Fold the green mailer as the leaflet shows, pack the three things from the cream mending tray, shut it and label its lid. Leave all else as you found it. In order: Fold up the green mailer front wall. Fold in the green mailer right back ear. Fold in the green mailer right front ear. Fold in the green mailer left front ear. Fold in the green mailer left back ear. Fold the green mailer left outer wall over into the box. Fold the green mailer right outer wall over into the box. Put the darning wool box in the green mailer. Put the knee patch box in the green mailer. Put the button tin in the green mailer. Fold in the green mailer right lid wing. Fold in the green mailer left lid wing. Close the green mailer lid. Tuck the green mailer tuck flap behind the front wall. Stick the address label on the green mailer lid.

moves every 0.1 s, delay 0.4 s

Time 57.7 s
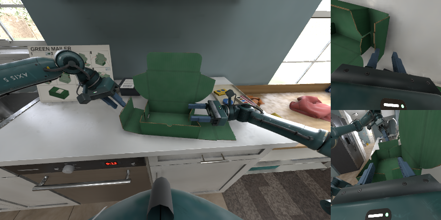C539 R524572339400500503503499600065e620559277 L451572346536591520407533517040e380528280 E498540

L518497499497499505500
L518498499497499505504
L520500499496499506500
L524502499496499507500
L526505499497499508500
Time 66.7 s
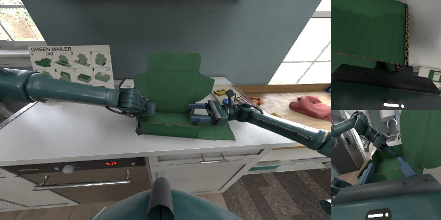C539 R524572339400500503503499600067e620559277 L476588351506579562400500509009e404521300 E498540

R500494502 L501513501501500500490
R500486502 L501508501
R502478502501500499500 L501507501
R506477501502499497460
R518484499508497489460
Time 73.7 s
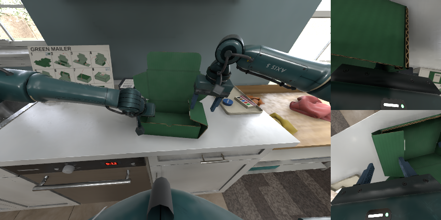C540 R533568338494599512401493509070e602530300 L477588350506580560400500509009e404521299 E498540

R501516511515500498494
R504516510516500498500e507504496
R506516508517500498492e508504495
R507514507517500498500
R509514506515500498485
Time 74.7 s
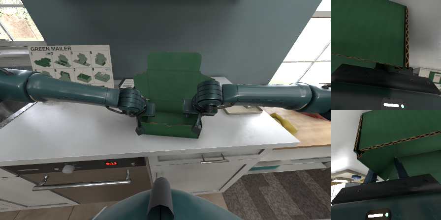C540 R531582345505582557400500510040e601533300 L477588350506580560400501509009e404521299 E498540

hold
L497507500
hold
R501500501
hold
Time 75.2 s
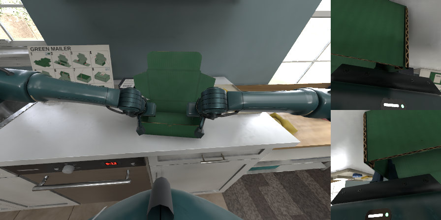C540 R533582345505578562400499509010e604535298 L477588351507580560400501509009e404521300 E498540

hold
R500500501500500500507
R500501501
R500504501
R500509500500500500507
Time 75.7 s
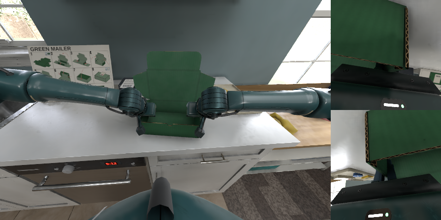C540 R534582345506578562400500509008e604534298 L477588350507580560400502509009e404521299 E498540

R500511500
R500513500
R500516500498500499500
R500516500
R500515500
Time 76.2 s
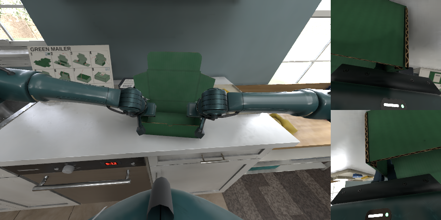C539 R534583345505578562400499509009e604535298 L477588351506580560400501509009e404521300 E498540

R500515500
R500516500
R500517500
R500519500
R500520500
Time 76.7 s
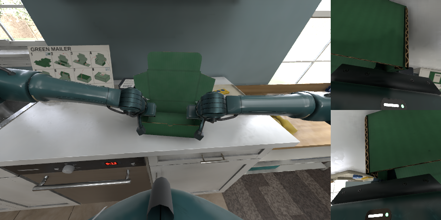C539 R534585346505578563400499510009e604536299 L477588351506580560400501509009e404521300 E498540

R500521500
R500521501
R500520501501500499507
hold
hold
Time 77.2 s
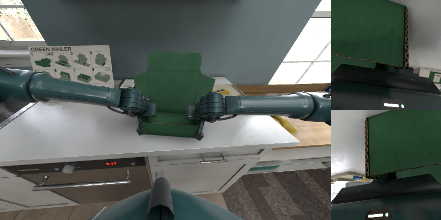C539 R534587345505579561400499510010e604537299 L477588351506580560400501509009e404521300 E498540

hold
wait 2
R500513501502500499521 L498504501501501500521
R500507501 L498502501
R500501502 L497499501
R500494501503500499509 L497495500501500500511
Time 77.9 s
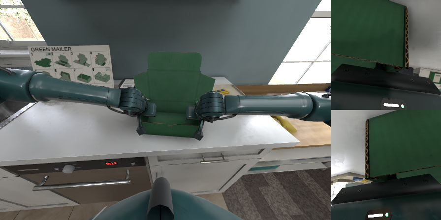C539 R534587345505580560400499510009e604537299 L477588351506580560400501509009e404521300 E498540

R499482497498502501500 L497484496496499499500
R500469491493504503500 L498471490491497498500
R501462487489505504500 L497463486488496498500
R503462485488508504529 L495461486486495498516
R513474485491521506500 L486464488485491494500e489484486
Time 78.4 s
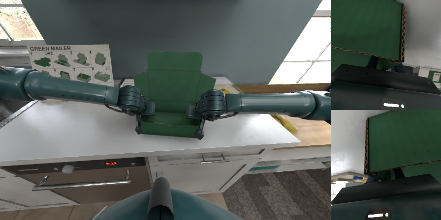C540 R534585344506581559400500510034e604536298 L476586350506580559400501509034e404520299 E498540

R524487485495535508500 L476468489484485489500
R531497486498544509500e510497491 L464468490481478483500
R534502488500547508500e511499490 L457466491479473479500
R534505489501548507500e513496488 L461463495477469478500
R535506488501549507500e513493486 L470460500474467477500
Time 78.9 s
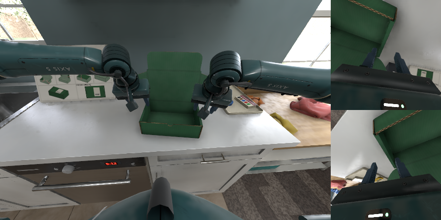C540 R538568337509590542406494534056e605528297 L472567343507592539401509495050e400511293 E498540

R535505488501548508500e514492483 L484457506473466478500
R535505488501548508500e516496481 L494457511472466479500
R535505488500548508500e517501480 L504456514472466481500
R535505488500548508500e517506479 L508457516473467482500
R535505488501548507500e518509477 L508463514477472484500
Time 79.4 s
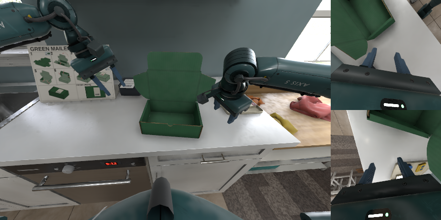C540 R558570330526593524477482596063e613525289 L453544342535594507434530431050e387512282 E498540

R535505488501548507500e518508474 L506472511482478487500
R534505488500547507500 L504486505490488493500
R534505488500548508500 L502496502
R534505487501548508500
R534505488501546507500
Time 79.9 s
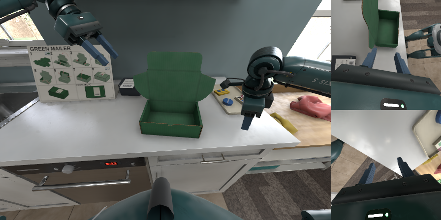C540 R575572324524597503555484582063e620527279 L455524348561579494484505401050e394508287 E498540

R529504490500540506500
R524504492500533505500
R514502495500519503500
R504501498500507501500
R500500500
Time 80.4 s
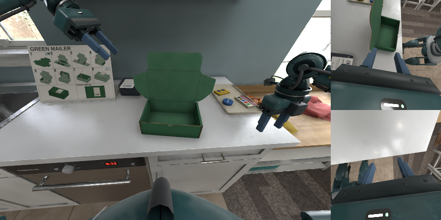C540 R594575317503599489600498503063e630533260 L456522349564576494491500400050e395508288 E498540

hold
hold
hold
L499500499
R499499500 L499499499
hold
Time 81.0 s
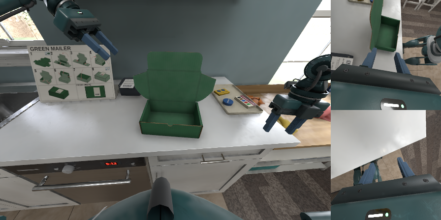C540 R598575316498599489599500485063e631534256 L456522349564576494491500400050e395508288 E498540

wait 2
B500498504
B499493516
B498486532
B497478548
B497473559
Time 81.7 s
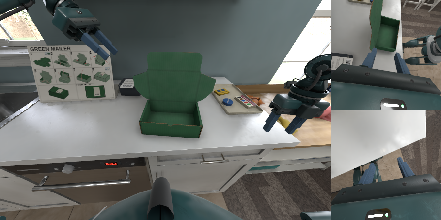C540 R598575316498599489599500485063e632534256 L456522349564576494491500400050e395508287 E498540

B497469567
B498469568
B498470566
B498474559
B497479548
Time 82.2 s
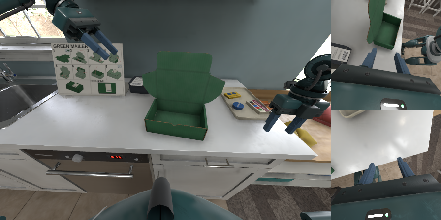C540 R598575316498599489599500485063e632534259 L456522349564576494491500400050e395508285 E498540

B498486532
B499494515
hold
L499501500
hold
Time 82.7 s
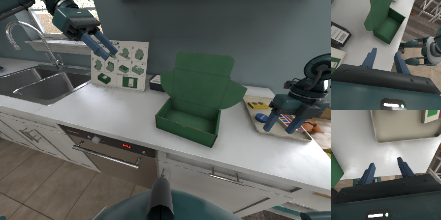C540 R598575316498599489599500485063e632534257 L456522349564576494491500400050e395508286 E498540

hold
E499500
E486500
E459500
E428500
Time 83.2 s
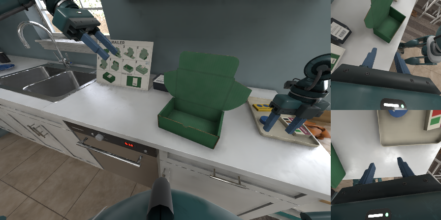C540 R598575316498599489599500485063e631534256 L456522349564576494491500400050e395508287 E498540

E406500
E405500
E426500
hold
hold
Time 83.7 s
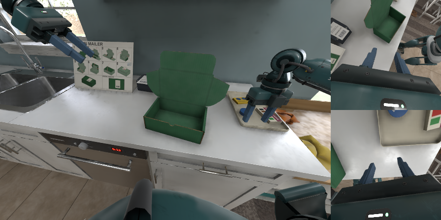C540 R574575337501599489600500510063e621534287 L429522335564576510515500401050e384508260 E484540

hold
hold
hold
hold
hold
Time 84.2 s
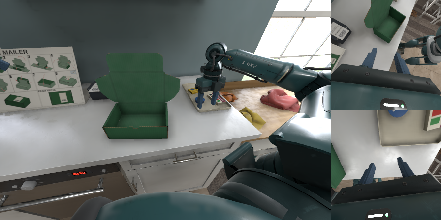C540 R545575353504599490594500535063e603534316 L404522314559576526539500408050e380508230 E470540

R508500512501500500500
R516500526502500501500
R523501537502499501500
R527501543503499501500
R528501545504499501500
R529501546504499501500
R529500546504499501500
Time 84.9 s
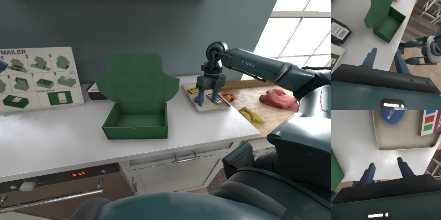C540 R549575360503600491594501535063e602534317 L404522314559576526540500408050e380508230 E469540

R527500545504499501500
R523501538503500500500
R517501529503500500500
R509500516
hold
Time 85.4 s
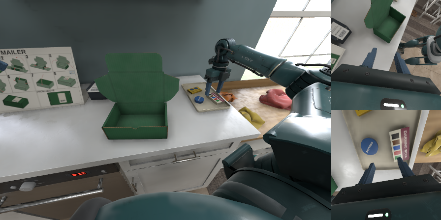C540 R562575382500600496593501536063e599534320 L404522314559576526540500408050e380508230 E469540

hold
R500500500
R500502501
R498511503
R496521504e497502503
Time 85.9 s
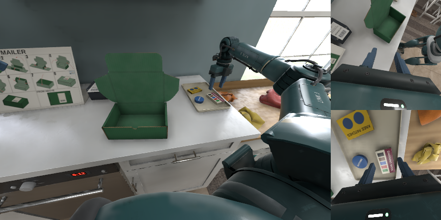C540 R570576395500600500593500537063e594533325 L404522314559576526540500408050e380508230 E469540

R497523504e498501501
R498518503
R499514501
R500513500
R500513500
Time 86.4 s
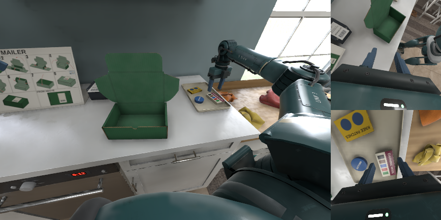C540 R569582396500600500593500537063e593534325 L404522314559576526540500408050e380508230 E469540

R500512500
R500507500
hold
hold
R500500500500500500482
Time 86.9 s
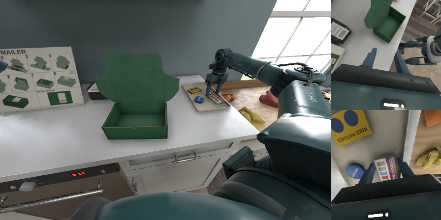C540 R569589397500600500593500537063e593536326 L404522314559576526540500408050e380508230 E469540

hold
hold
hold
hold
hold
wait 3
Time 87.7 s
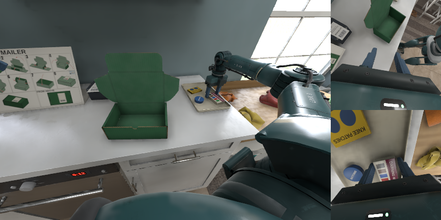C540 R569590397500600500593500537061e593536326 L404522314559576526540500408050e380508230 E469540

hold
R500498500
R500489500
R500479500
R500475500
R500477500
R500487500
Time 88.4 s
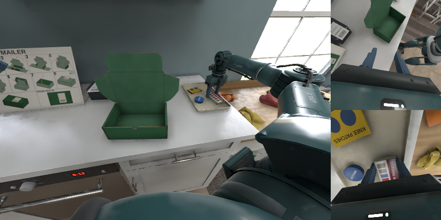C540 R569588397500600500593500537053e593535325 L404522314559576526540500408050e380508230 E469540

R500496500
hold
hold
R491490488
R482479474500499500500
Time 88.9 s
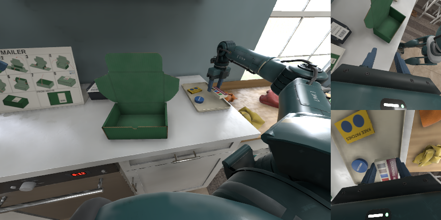C540 R569580397500600500593500537053e592533326 L404522314559576526540500408050e380508230 E469540

R474472462500494500500
R469472455499486499500
R467479452498471498500
R468488454498458498500
R470495456498451498500
R472498459498449498500
